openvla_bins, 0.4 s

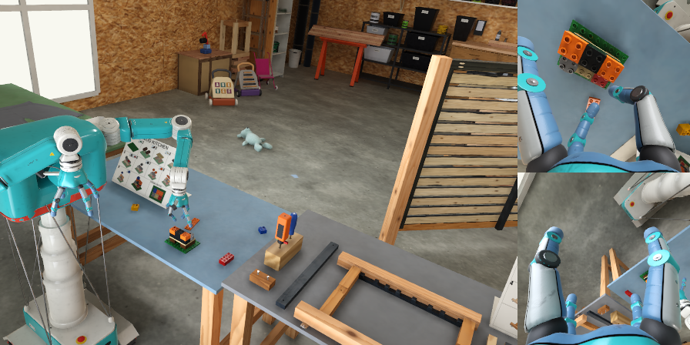R -568 97 1243, -10 89 45, 57 -32 76, 126, tips 0 -73 123, 72 0 123, 0 72 123, -72 0 123. L -355 200 1774, -10 89 44, -75 23 -63, 23, tips 0 18 123, 96 0 108, 0 -18 123, -96 0 108. Base. Camera 1129, 10 -89 -45

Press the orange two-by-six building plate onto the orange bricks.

128 128 128 128 128 128 255 128 128 128 128 128 128 128 128 128 128 128 128 137 118 151 122 178 154 46 128 128 128 128 128 128 128 128 128 128 128 128 128 128 128
